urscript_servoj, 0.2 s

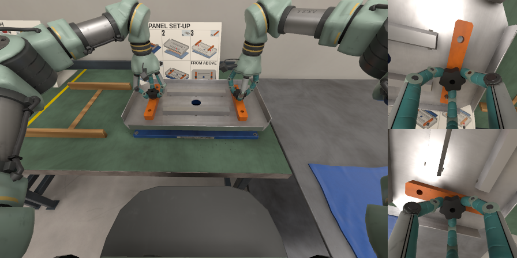R joints 113 25 -112 73 -99 102 -156, 588 -178 960, 0 0 -100, 97 -23 1, 38, tips 0 -27 147, 24 13 147, -23 13 147. L joints 103 25 -93 71 -120 119 137, 592 162 959, 0 1 -100, -65 76 0, 38, tips 0 26 146, 24 -13 147, -24 -14 147. Torso joints 261. Base. Head 0 48. Camera 105 0 1294, 66 0 -75, 0 -100 0
servoj([1.9778, 0.4411, -1.9598, 1.2828, -1.7257, 1.7885, -2.7161]) # right
rq_move(187) # right
set_thumb([0.000, -0.027, 0.147]) # right
set_index([0.024, 0.013, 0.147]) # right
set_middle([-0.023, 0.013, 0.147]) # right
servoj([1.7992, 0.4288, -1.6189, 1.2390, -2.0995, 2.0763, 2.3959]) # left
rq_move(187) # left
set_thumb([0.000, 0.026, 0.146]) # left
set_index([0.024, -0.013, 0.147]) # left
set_middle([-0.024, -0.014, 0.147]) # left
set_torso([0.261])
set_base([0.000, 0.000, 0.0000])
set_head([0.0017, 0.8390])

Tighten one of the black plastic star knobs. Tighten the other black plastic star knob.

servoj([1.9790, 0.4416, -1.9593, 1.2857, -1.7259, 1.7894, -2.7157]) # right
rq_move(218) # right
set_thumb([0.000, -0.008, 0.137]) # right
set_index([0.001, 0.000, 0.133]) # right
set_middle([0.000, 0.000, 0.133]) # right
servoj([1.7998, 0.4298, -1.6177, 1.2413, -2.1000, 2.0764, 2.3989]) # left
rq_move(217) # left
set_thumb([0.000, 0.011, 0.138]) # left
set_index([0.000, -0.001, 0.133]) # left
set_middle([-0.001, 0.000, 0.134]) # left
set_base([0.000, 0.000, 0.0004])
